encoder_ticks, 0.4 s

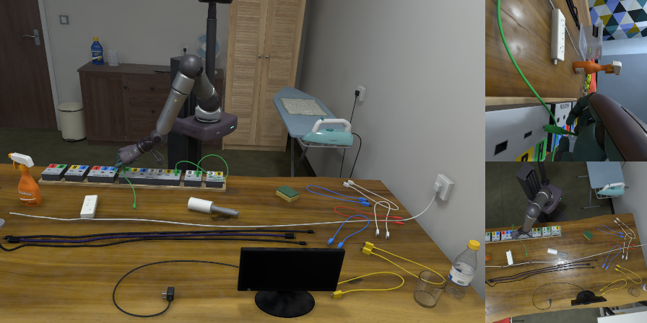R joints 67 51 -25 117 -118 31 118, -81 -446 839, -68 10 -72, -14 -99 0, 10, tips 17 29 106, 17 65 108, 7 43 73, -10 40 62, -21 39 58. Torso joints 686. Base. Camera 1215 -1425 1647, -49 76 -43, 82 57 7
2812,2632,1763,3380,708,2398,3395,10,17,29,106,17,65,108,7,43,73,-10,40,62,-21,39,58,686,0,0,2048

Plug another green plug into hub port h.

2827,2618,1767,3386,678,2385,3417,8,17,32,106,18,62,108,6,44,75,-10,40,66,-21,39,59,686,0,0,2048
